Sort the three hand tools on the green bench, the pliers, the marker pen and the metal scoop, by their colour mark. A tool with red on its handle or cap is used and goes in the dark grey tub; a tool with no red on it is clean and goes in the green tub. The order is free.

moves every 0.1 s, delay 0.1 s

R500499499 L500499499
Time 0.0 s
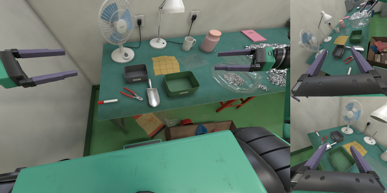C560 R577568333420541544547497588080e605576246 L440554314568537563558525423080e397577221

R499500499
R497502500498500500500
R494507502496501501500e499502503
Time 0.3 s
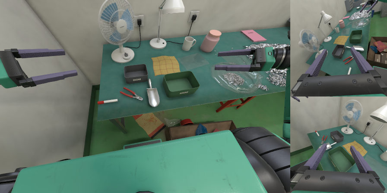C560 R577569333420541544547497588080e605576246 L440554314568537563558525423080e397577221

R490512505493502501500e497505506
R485517507490502501500e496506509
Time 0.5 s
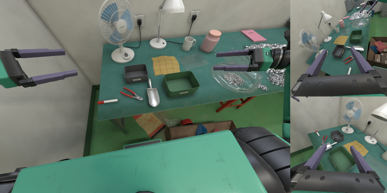C560 R576570334420541543547500588080e605577246 L440554315568537563558525423080e397577221

R480521509487502501500e496506511
R476524510485503501500e495507512
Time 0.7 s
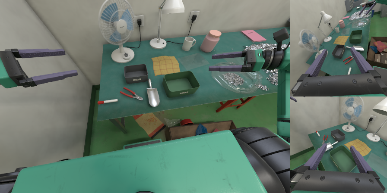C560 R574573335420543542548505587080e604578248 L440554315568537563558525423080e397577221

R471527510484504500500e494508514
R466530510483504499500e493508516
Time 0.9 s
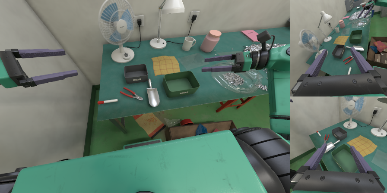C560 R568579338420548537550517585080e603579251 L440554315568537563558525423080e397577221

R462532510481505498500e492508519
R459532510481506496500e490507521
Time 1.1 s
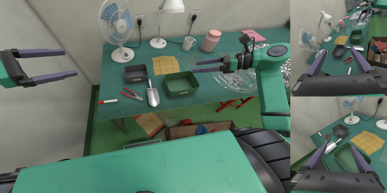C560 R560586341422553533552528581080e602581254 L440554314568537563558525423080e397577221

R456532508482506494500e489506523
R454531506483506493500e489504524
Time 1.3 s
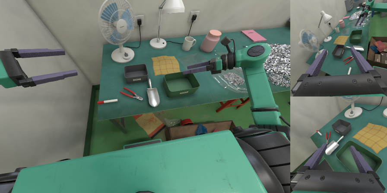C560 R552593343424559528556538574080e600582259 L440554314568537563558525423080e397577221

R453531505485508491500e489502525
R454529504487509489500e488500526
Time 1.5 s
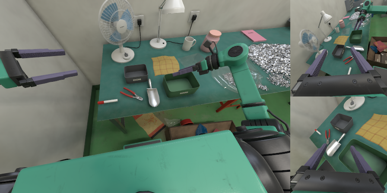C560 R542600345428566522561544566080e598583264 L440554314568537563558525423080e397577221

R457527503489509488500e488497526
R461525502492510487500e488494526
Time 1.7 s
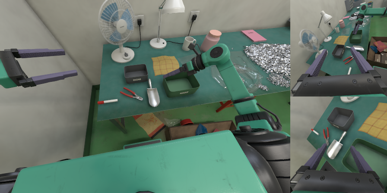C560 R534605345434572520567545560080e595583270 L440554314568537563558525423080e397577221

R466523502496511487500e488492525
R471521503499511487500e489490524
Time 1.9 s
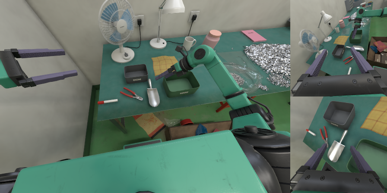C560 R524612346444581518576541550080e592582276 L440554314568537563558525423080e397577221

R476519504502511487500e489488523
R481516505505511488500e490487521
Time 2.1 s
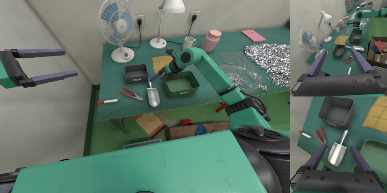C560 R519616347452585520582536544080e590580281 L440554314568537563558525423080e397577221

R486513506507511489500e491486519
R491511507508510490500e491485518
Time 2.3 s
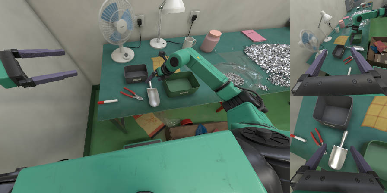C560 R513621348464590527590525536080e588577285 L440554314568537563558525423080e397577221

R495508508508509492500e491485516
R498506509509508494500e493485513
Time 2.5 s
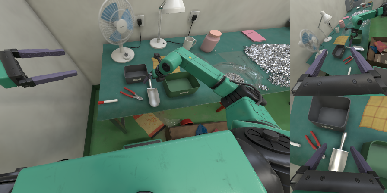C560 R511624350474590534594516530080e586574289 L440554314568537563558525423080e397577221

R500504509509507495500e495486511
R502503508509506496500e495487509
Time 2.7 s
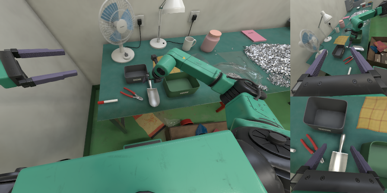C560 R510625352481589541596509525080e585571292 L440554314568537563558525423080e397577221

R503501507508505496500e496490507
R503500506506503497500e496491506
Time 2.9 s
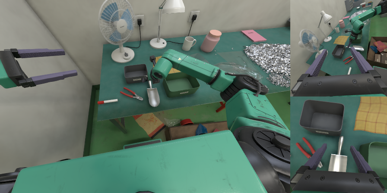C560 R510626354484587546597506522080e584568294 L440553314568537563558525423080e397577221

R502500504504502498500e497493505
R502499503503502499500e498496503
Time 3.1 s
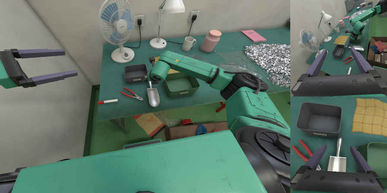C560 R511626355488585551598502519080e583566295 L440554314568537563558525423080e397577221

hold
hold
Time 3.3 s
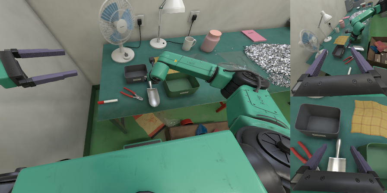C560 R511626357490583554598500518080e583565296 L440554314568537563558525423080e397577221

hold
hold
hold
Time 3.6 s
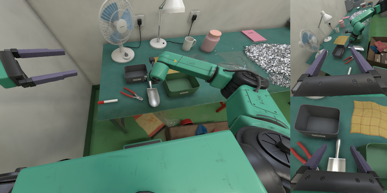C560 R511626357491583554598500517080e583565296 L440553314568537563558525423080e397577221

R501499498
hold
hold
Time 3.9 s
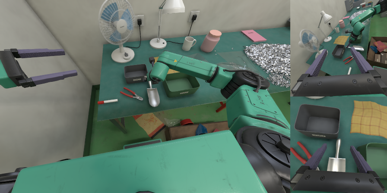C560 R511626356491583554598500517080e583565296 L440554314568537563558525423080e397577221

hold
R500509503500500500466
R500518506
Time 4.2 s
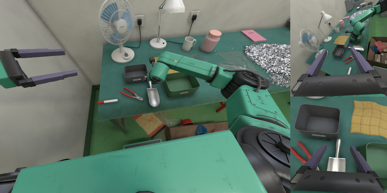C560 R511626356491583554598500517080e583565296 L440553314568537563558525423080e397577221

R499522507
R499521508
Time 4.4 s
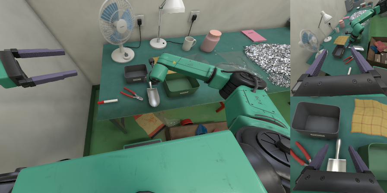C560 R511629357491584554598500517068e581567296 L440553314568537563558525423080e397577221

R499518506
R500515505
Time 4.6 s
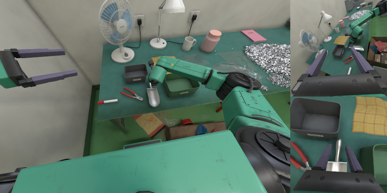C560 R511635360491584554598499517046e580568296 L440554314568537563558525423080e397577221

R500512504
R500508503
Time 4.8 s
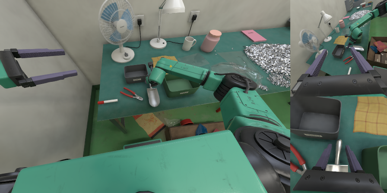C560 R510639361491584554598499517046e578570297 L440553314568537563558525423080e397577221

R500504501
hold
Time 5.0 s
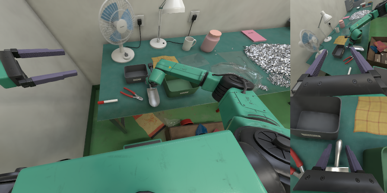C560 R510641362491583554598500517046e578571297 L440553314568537563558525423080e397577221

hold
hold
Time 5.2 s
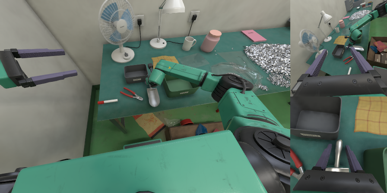C560 R510641362491583554598500517046e577571297 L440553314568537563558525423080e397577221

R501499499500500501460
R501499499500500501460
R501499499500500500460
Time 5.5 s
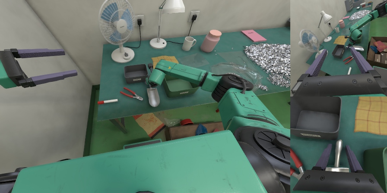C560 R510641362491583554598500517046e578571297 L440553314568537563558525423080e397577221

R500499499500500500478
hold
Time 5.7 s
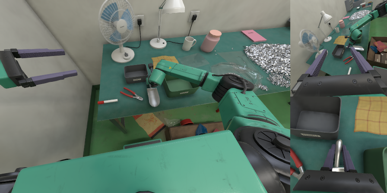C560 R510641362490583554598500517022e578571296 L440553314568537563558525423080e397577221

hold
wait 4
R501486499
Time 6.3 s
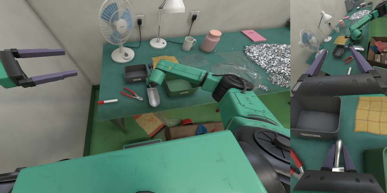C560 R510641362490583554598500517022e578571297 L440553314568537563558525423080e397577221

R501473499501499500500
R502461499501497500500
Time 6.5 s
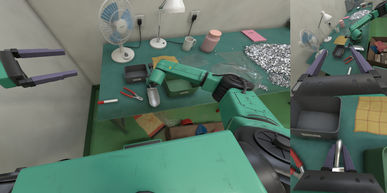C560 R510641362490583554598500517022e578570296 L440553314568537563558525423080e397577221

R504456500501493500500
R506459500502488500500
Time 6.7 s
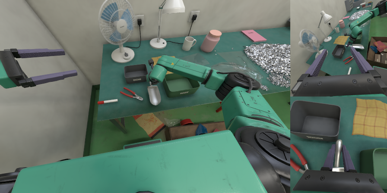C560 R510631362489583555598500519021e580567296 L440554314568537563558525423080e397577221

R507466499503483501500
R509472499503481502500
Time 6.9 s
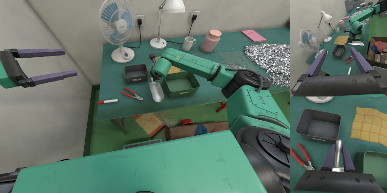C560 R511624362486582555597500525021e584564295 L440553314568537563558525423080e397577221

R511475499503481502500
R514479499502481502500
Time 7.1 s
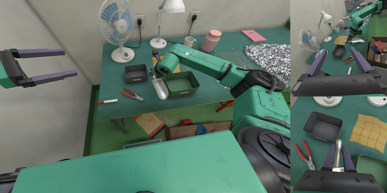C560 R513617362476580554591500541021e589561292 L440553314568537563558525423080e397577221

R516482498502480502500
R518484499503480502500
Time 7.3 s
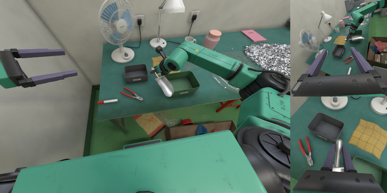C560 R515613362470579553587500550021e594560288 L440553314568537563558525423080e397577221

R519487498503481502500
R520490498502481503500
